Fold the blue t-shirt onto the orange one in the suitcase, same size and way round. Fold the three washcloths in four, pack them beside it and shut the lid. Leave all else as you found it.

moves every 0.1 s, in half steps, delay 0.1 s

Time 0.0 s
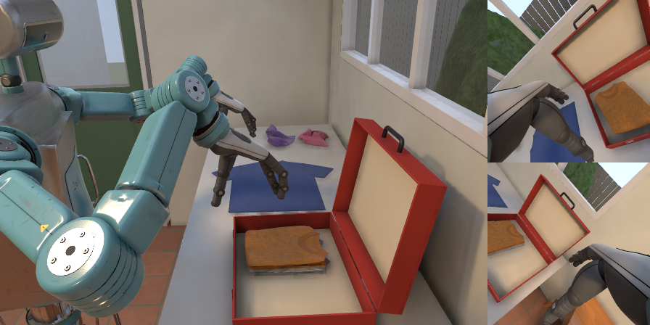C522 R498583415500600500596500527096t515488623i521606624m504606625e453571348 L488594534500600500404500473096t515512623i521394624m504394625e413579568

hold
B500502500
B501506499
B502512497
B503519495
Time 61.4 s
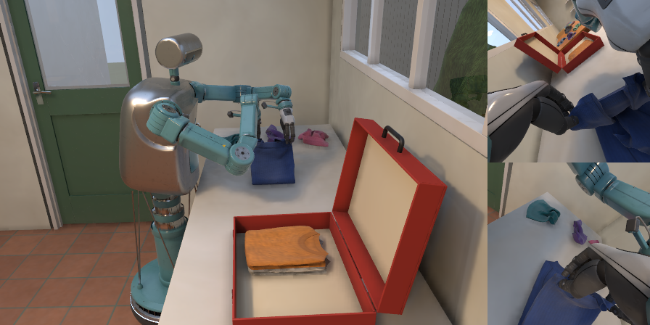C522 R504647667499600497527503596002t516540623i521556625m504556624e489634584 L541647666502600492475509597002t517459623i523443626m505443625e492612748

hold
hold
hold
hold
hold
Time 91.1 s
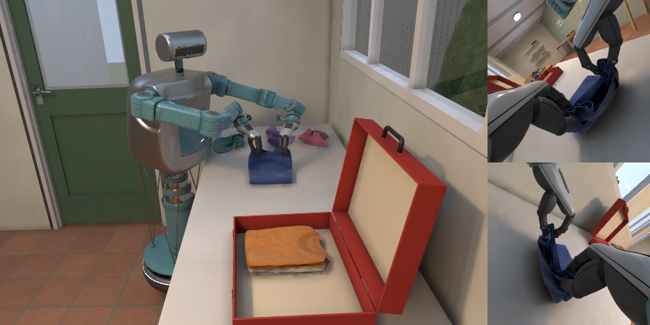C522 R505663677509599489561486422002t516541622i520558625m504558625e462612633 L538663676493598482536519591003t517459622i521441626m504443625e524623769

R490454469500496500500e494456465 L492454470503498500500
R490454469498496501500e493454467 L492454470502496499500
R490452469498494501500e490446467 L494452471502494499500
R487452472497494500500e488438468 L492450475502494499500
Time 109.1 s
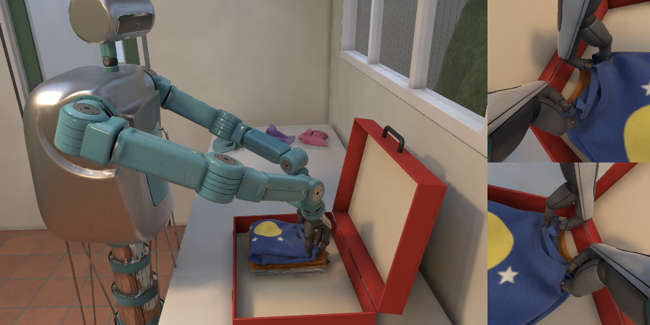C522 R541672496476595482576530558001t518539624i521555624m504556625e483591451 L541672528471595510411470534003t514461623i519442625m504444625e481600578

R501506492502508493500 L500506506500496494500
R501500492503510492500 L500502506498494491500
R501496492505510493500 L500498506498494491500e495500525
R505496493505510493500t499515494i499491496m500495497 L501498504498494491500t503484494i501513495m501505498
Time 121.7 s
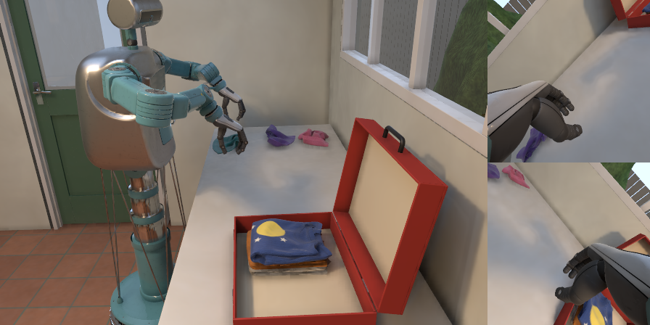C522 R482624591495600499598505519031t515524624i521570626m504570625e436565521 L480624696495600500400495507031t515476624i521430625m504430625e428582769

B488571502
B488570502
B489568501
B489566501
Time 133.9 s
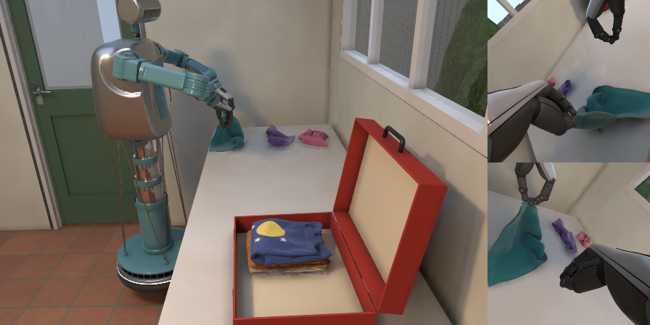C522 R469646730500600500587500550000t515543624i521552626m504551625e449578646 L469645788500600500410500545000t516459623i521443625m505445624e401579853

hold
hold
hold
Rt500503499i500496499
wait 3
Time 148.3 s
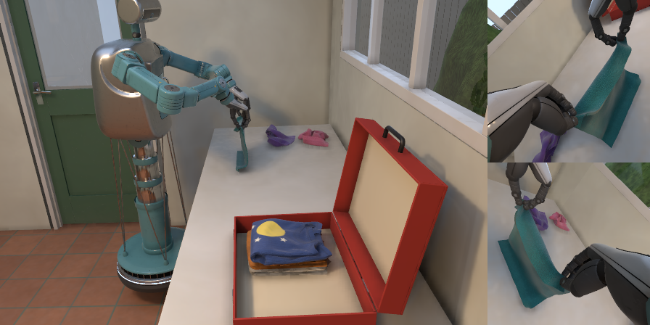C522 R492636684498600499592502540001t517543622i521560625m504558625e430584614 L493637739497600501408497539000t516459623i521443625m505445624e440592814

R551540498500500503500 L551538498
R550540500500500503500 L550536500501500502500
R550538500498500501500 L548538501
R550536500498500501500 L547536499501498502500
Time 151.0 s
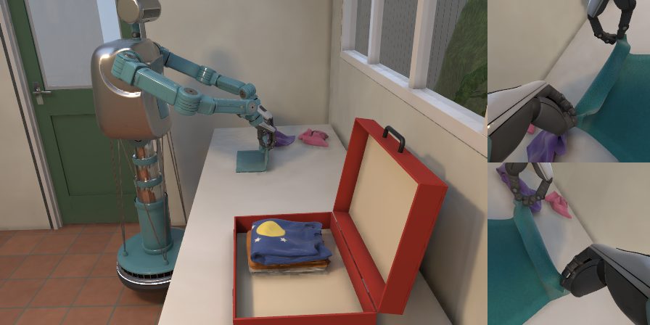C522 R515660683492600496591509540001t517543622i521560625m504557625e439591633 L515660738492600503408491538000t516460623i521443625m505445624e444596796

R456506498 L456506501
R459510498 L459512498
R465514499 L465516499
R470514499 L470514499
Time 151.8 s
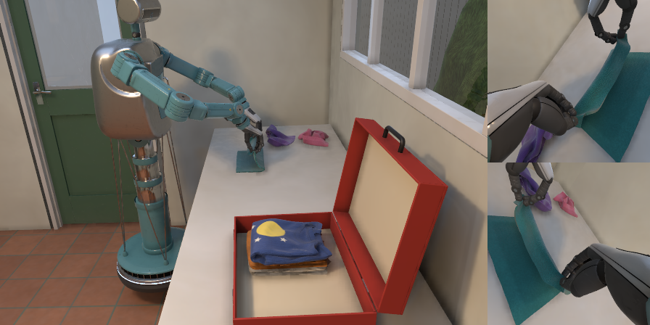C522 R503663683492600496591509540001t517543622i521560625m504557625e434594626 L503663738492600503408491538000t516460623i521443625m505445624e440599802

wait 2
R493504501500500503500 L490504501501500502500
R483510501498500504500 L480510501501500504500
R474518501497500505500 L473516502502500506500
R472520501497500508500 L471518503504500507500
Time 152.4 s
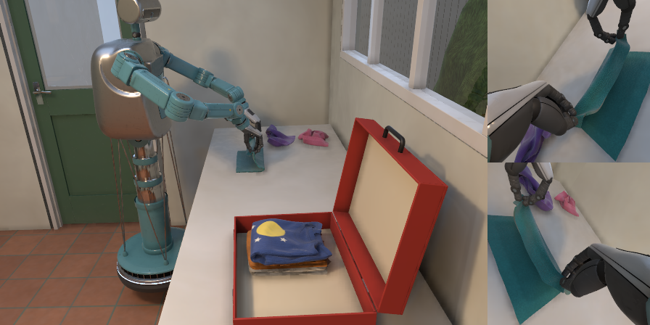C522 R500664683490599496591511540001t517543622i521560625m504557625e433595626 L501664738490599504408489538000t516460623i521444625m505445624e439600803

R472524501497500508500 L471522503504500507500
R473526502497500508500 L471526503502500509500
R472530501498500507500 L470530502504500507500
R473532499497500505500 L470534499502500506500
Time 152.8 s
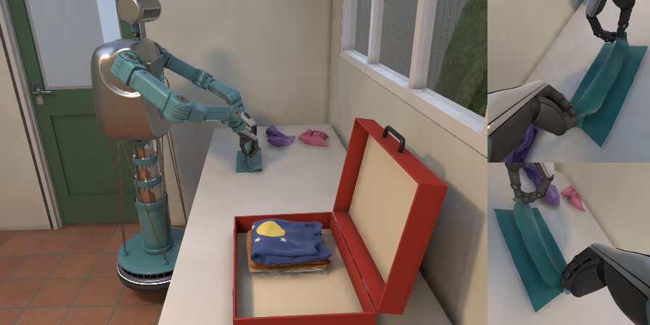C522 R494669683484599493590517539001t517543622i521560625m504557625e432597626 L494669739484599506409483538000t516460623i521444625m505445624e438603804

R476536500497500505500 L475536498501500504500t501486495
R482536500 L482536500501500504500
R490532501502500499500e495510504 L490534501500500500500e495508497
R500528500503500495500e496508501 L498528501498500494500m500503499
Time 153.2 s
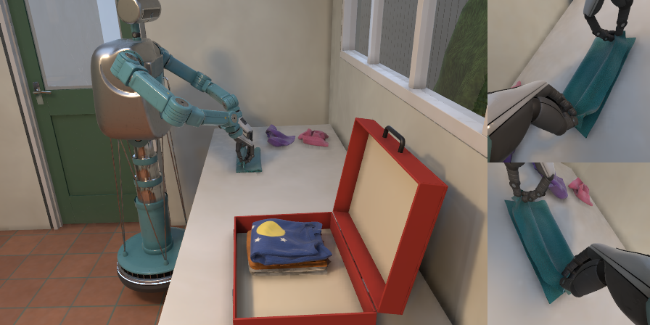C522 R490677683482598492590520539001t517543622i521560625m504557625e431600627 L489677739481598507410480538000t516459623i521443625m505445624e436605803

R507522499503500492500 L507524502498500491500i500511496
R507520499503500492500 L510520502498500491500
R507512499 L507512499
Lm500504499
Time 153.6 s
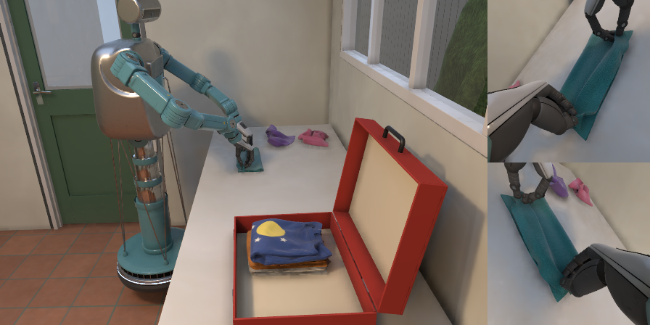C522 R491681683487599494591514539001t517543622i521560625m504557625e430602627 L491681739487599506409486538000t516459623i522444625m505445624e434607802

hold
hold
R497502497500500497500t500513494i500485495m500494497 L497504503497500497500t501487495i499510496m500502498
R495502497502500493500t499504499i500492498m500498499 L494504502498500494500t500495498i499504498m500499500
R492502497503500492500t498492501i500501499m500504500 L493504504498500494500t499506501i499496500m499493501
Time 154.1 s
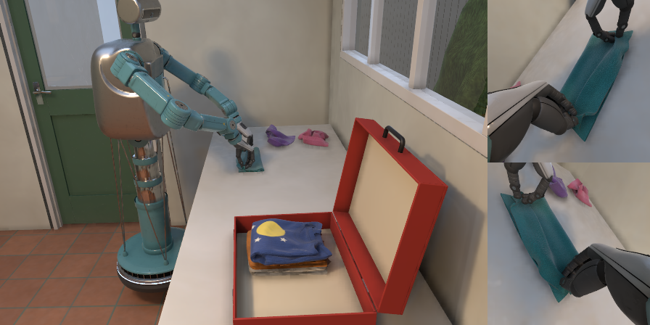C522 R491682683488599495591513539001t517543622i521560625m504557625e429602626 L491681739489599504408488538000t516460623i522444625m505445624e434608804

R492502497503500495500t498490502i500502500 L491504505498500494500t499507501m499495501
R492502497503500495500t498484502i500508500m500509500 L491504505496500493500t499514501i500490500m499489501
R492500497502500493500t499491502i500505501m500506501 L491504505496500493500t499506501i500494501m500494502
R492502497503500492500t500491501i500509501m500511501 L491504505498500494500t500508501i500489501m500488502
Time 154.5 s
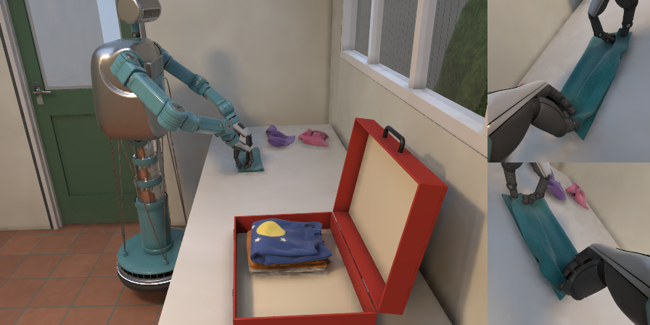C522 R489682683493600497592507540018t515530624i521564625m504563625e426603623 L489681740494600502408494538016t515469624i521438625m504438624e431609807

R492502497503500492500t500498500i500505500m500506501 L491504505498500494500t500502500i500493501
R495502497503500495500t500494499i499510499m501511500 L493504504498500494500t500507500i500487500m500486501
R495498497503500495500t500494500i499509499m501510500 L493500504498500494500t500506500i500489500m500488501
R497482497t500495500i499508500 L495484504m500490500
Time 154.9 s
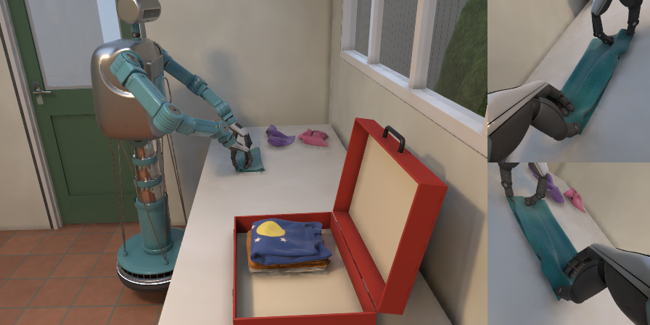C522 R488682682499600499592502540034t515524624i521573625m504573625e423604621 L488681740499600500408499539032t515475624i521427625m504428625e429611809

R497464497i500503500 L498462504m500494500
R499452498500494500500i501497500m499498500 L503448503500506500500i500501500m500498500
R500448497500488500500i501495500m499495500 L503446503500512500500i500505500m500505500
R500446500500482500500 L504446502500520500500i500506500m500507500e518462524
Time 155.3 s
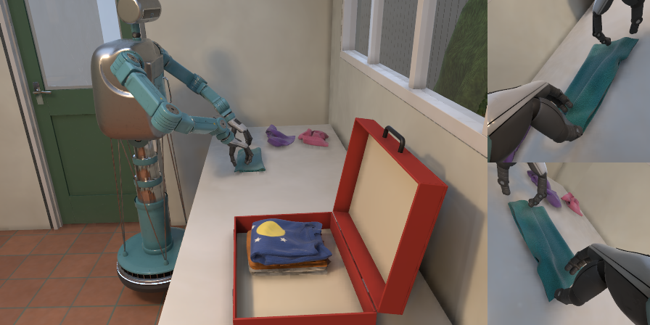C522 R488674681500600500591500542041t515521624i521576625m504577625e422600617 L488673741500600500409500541042t515478625i521423625m504421625e430607813

R500446500500478500500m500497500 L508446501500524500500e522456523
R498450501500476500500 L513448502500526500500m500503500
R498454501500476500500m500499500 L515454503500526500500
R498458501500476500500 L520460502500526500500
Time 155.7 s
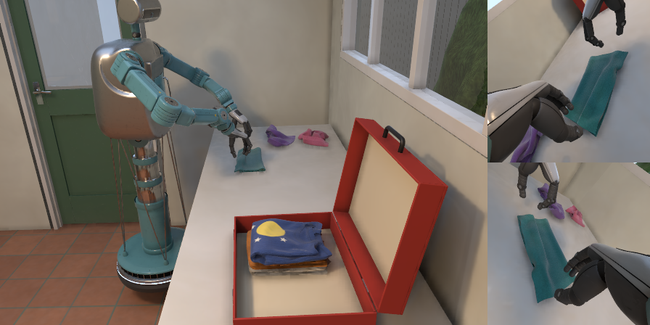C522 R487663681501600500583500556038t515521624i521573625m504574625e424592613 L489662741500600500417500556036t515479625i521428625m504428625e434598818

R497464503501478502500 L521468500498524501500
R497474503501480502500e510470494 L518476500500520503500
R498482501500484500500 L517484501500516500500
R498490501 L510490499500510500500
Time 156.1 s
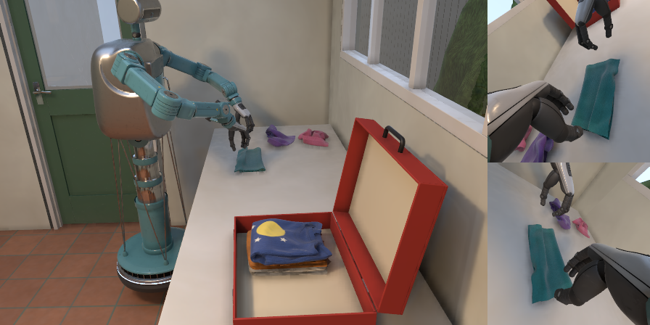C522 R487657682500600500574500567037t515521624i521573625m504573625e425587611 L493657742500600500427500568036t515479625i521428625m504428625e437593818

R498496501 L504496499500504500500
hold
hold
hold
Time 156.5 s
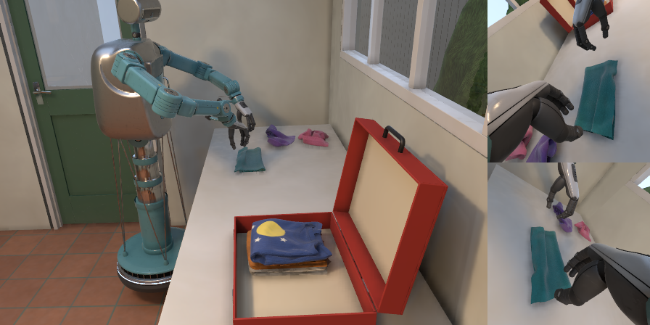C522 R487655682501600500572500570037t515521624i521573625m504573625e426586611 L495655742500600500430500571036t515479625i521428625m504428625e438592818

B504498500
B515494500
B530488500
B542483500
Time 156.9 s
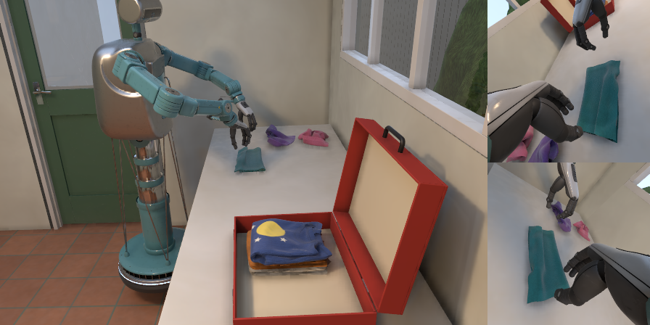C522 R492655680501600500572499570037t515521624i521573625m504573625e432586608 L500655739500600500430500571036t515479625i521428625m504428625e444592815

B547481500
B544482499
R498498501500498500500 B535486499
B521491500
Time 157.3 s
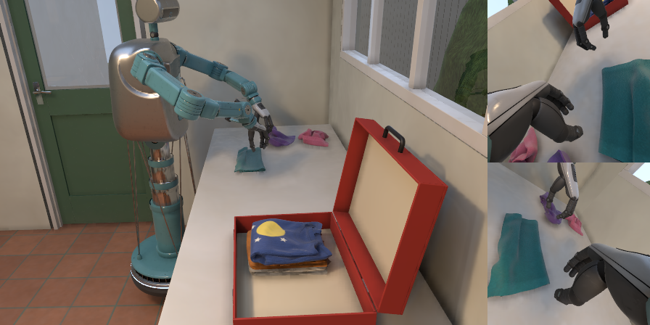C522 R512656671500600500572500570037t515521624i521573625m504573625e451586601 L520656731500600500430500571036t515478625i521428625m504428625e463592807

hold
hold
hold
hold
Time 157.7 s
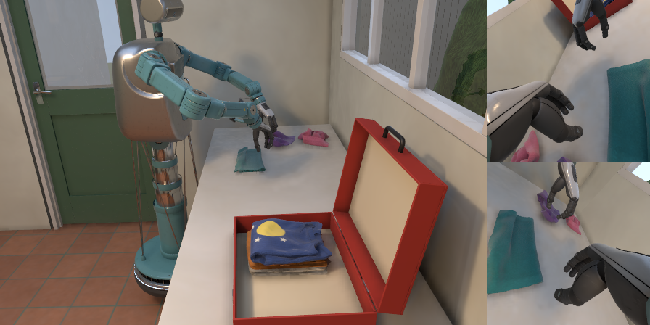C522 R513655671500600500571500570037t515521624i521573625m504573625e453586600 L521655730500600500430500571036t515478625i521428625m504428625e465592806

hold
hold
hold
R486500512500494500500 L497500497500506500500
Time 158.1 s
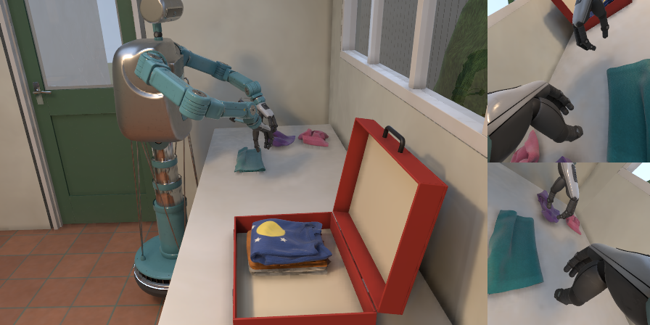C522 R513655671500600500571500570037t515521624i521573625m504573625e453586600 L521655730500600500430500571036t515478625i521428625m504428625e465592806

R473502523500486500500t500499500i500501500m500501500 L494502492500514500500t500501500i500499500m500499500
R463504531500480500500 L491502489500520500500
R460504537500478500500 L488504489500522500500
R458506541500478500500 L487506485500522500500
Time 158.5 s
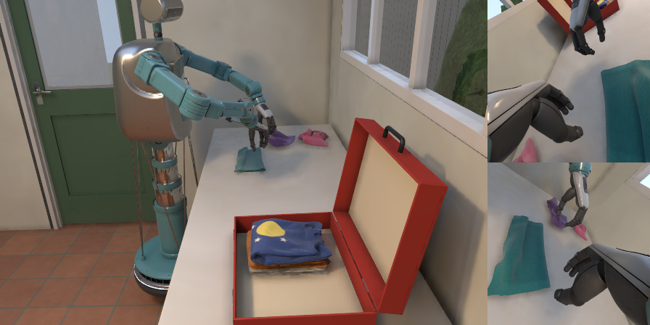C522 R507656677501600500562500579039t515520624i521574625m504574625e453587600 L519656728500600500440500580038t515479625i521427625m504427625e465591806

R460508542500476500500t500499500 L487508482500524500500t500501500i500499500m500499500
R460510545500474500500 L487510479500526500500
R459512548501472502500i500501500m500501500 L486512478500528500500t500502500i500499500m500499500
R463516550500470503500 L483514477500528500500i500499500m500499500
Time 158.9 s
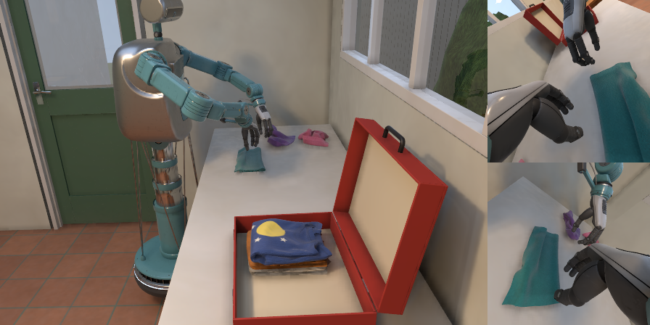C522 R499658685501600500548500587040t515519624i521574625m504574625e454588603 L517658725500600500453500588039t515480625i521426625m504426625e466592804

R468518551498470501500t500499500 L483516477500528500500i500499500m500499500
R472518550500472500500 L484518475500530500500m500499500
R475520550500472500500i500501500m500501500 L485520473500530500500i500499500m500499500
R479524549500474500500e525508542 L487524472500528500500
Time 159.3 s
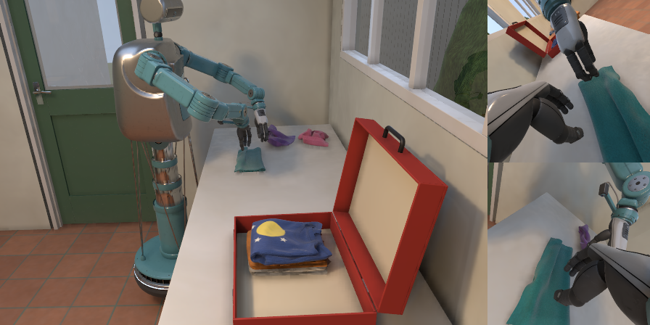C522 R492662697500600500526500597041t515519624i521575625m504575625e460591611 L513662719500600500476500597041t515481625i521425625m504425625e468594797

R483530548500474500500t500499500 L485530473500526500500t501501500i500499500m500499500
R487534543500476500500 L485536473500522500500
R487536540500478500500 L488536474500522500500
R491534536500480500500 L489534475500520500500t500501500
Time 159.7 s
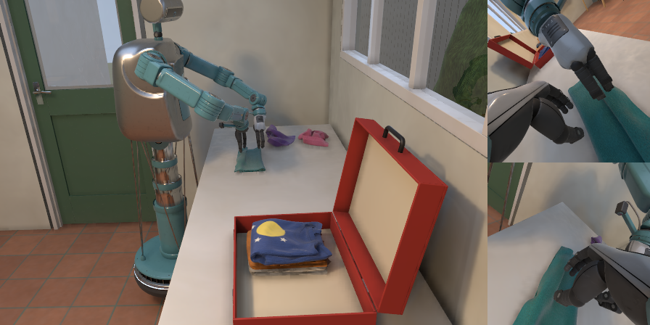C522 R489669706500600500509500600043t515518624i521576625m504576625e464594621 L510669713500600500493500600043t515482625i521424625m504424625e468598789

R495530531500484500500 L490530479500516500500
R497518518500490500500 L492520488500510500500
R498506507
hold
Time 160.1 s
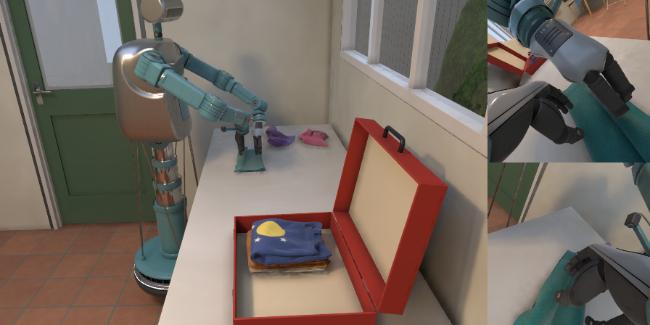C522 R488673711500600499500501600043t515518624i521576625m504576625e465597626 L509673710500600500501500600044t515482625i521424625m504424625e468601784

hold
R497508500 L500508500
R497518500 L498516501
R496524498 L494524500
R494526500 L494528500
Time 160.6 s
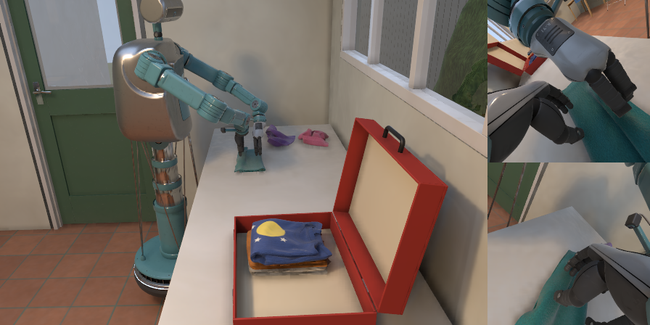C522 R487675711500600499501501600043t515518624i521576625m504576625e464598627 L509675710500600500501500600044t515482625i521424625m504424625e467602783

R497528500 L497530500
R500528500 L500526500
R500526500 L500524500
R500522500 L500520500
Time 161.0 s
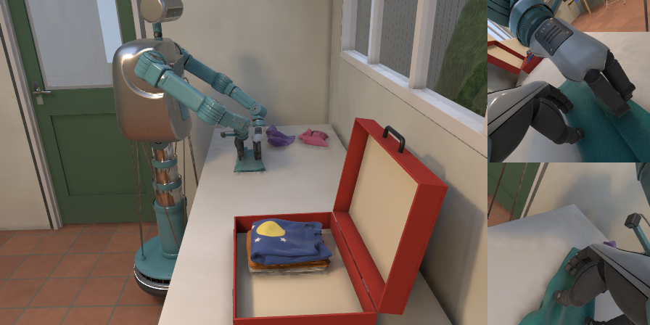C522 R487681711500600499501501600043t515518624i521576625m504576625e463601629 L508681710500600500501500600044t515482625i521424625m504424625e465605781

R500512500 L500512500
hold
Rt501500500i500501501m500502501 Li500499500
Lm500499500
Ri499502501
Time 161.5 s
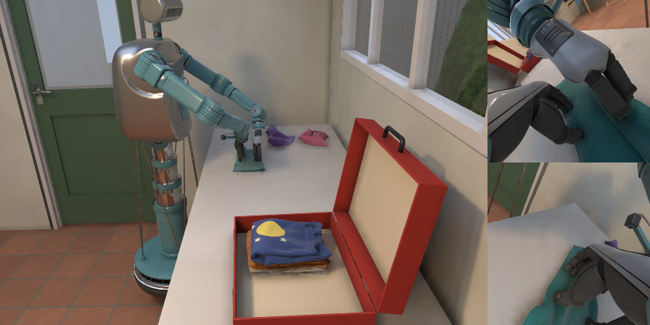C522 R487682711500600500501500600043t515517624i521575626m504575625e463602629 L508682710500600500501500600044t515483625i521425625m504424625e465605780

Rt501504499i500498499m500499500 L500508503t500495499i500502500m500501500
R499510498t501513498i500492498m500496499 Lt501487498i500507499m500504500
Rt502521496i500487498m500494499 L501510502t501478496i500513498m500507499
Rt502525494i499484497m500492499 Lt502475493i499516496m500509498
Rt502520494i499486497m500492499 L500508503t501480494i499514497m500508498
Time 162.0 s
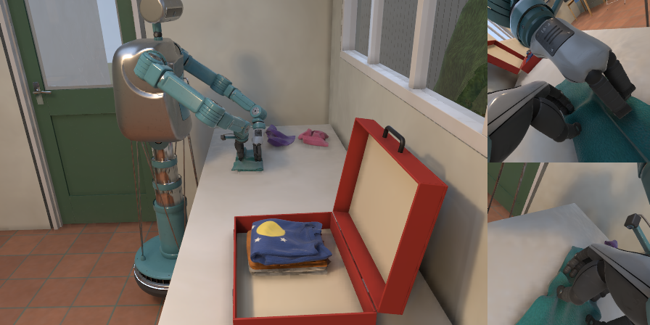C522 R487683711501600500501500600017t516535621i521565624m504569624e463602629 L508683710500600499501501600017t517465621i521435623m504431624e465606779

Rt501509498i500491498 Lt500492498i500507499m500505500
Rt501503500i500495499 Lt500498500i500504500
Rt500501501i500497500m500497501 Lm500504500
Rt500503500i500496500 Lt500496499i500505499m500504500
Rt501505499i500495499m500496500 Lt500494499i500506499m500505500
Rt501508498i500493498m500495499 Lt500491498i500508498m500505499
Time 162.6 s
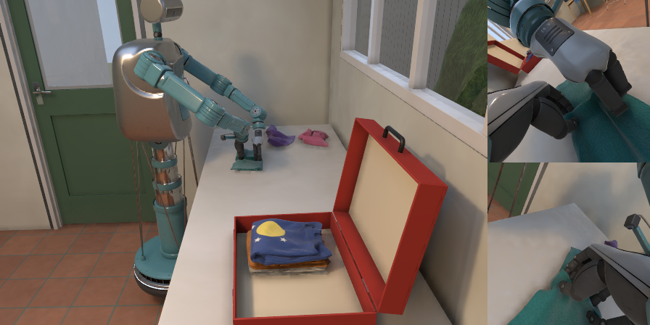C522 R487683711501600500501500600010t516537622i521561624m504565624e463602629 L508683710500600499501501600011t517463622i521439624m504435624e465606779

Rt501514495i500489496m501493498 Lt501485495i500512496m500508498
Rt502515494i500488496m501492498 Lt501483494i500512496m500508498
Rt502517494i499487496 Lt501483493i499512496
Rt502517493m500493498 Lt500483493i499513496m501507498
R499508496t502518493i499487495m500493498 Lt500483493
